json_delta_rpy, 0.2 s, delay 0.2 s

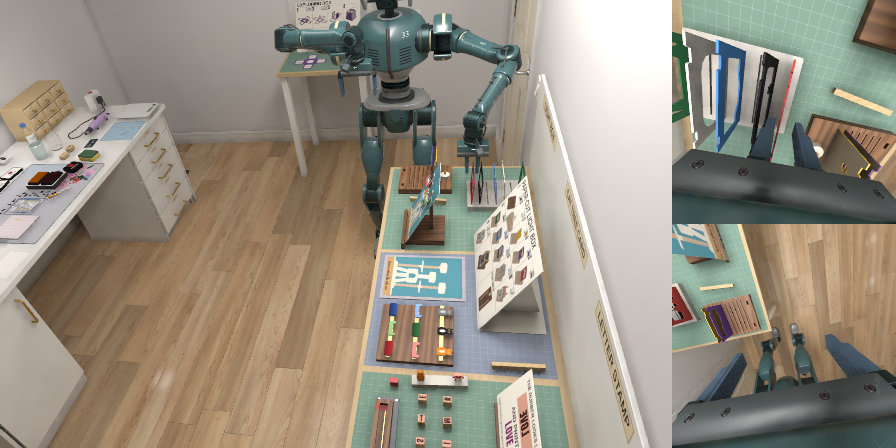R 407 -88 407, 0 0 -100, 0 -100 0, 110. L 516 327 127, -1 0 -100, 0 -100 0, 25. Base. Camera 2141 245 1283, -73 -22 -65, -17 98 -13

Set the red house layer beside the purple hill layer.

{"left": {"grip": 0.18}}
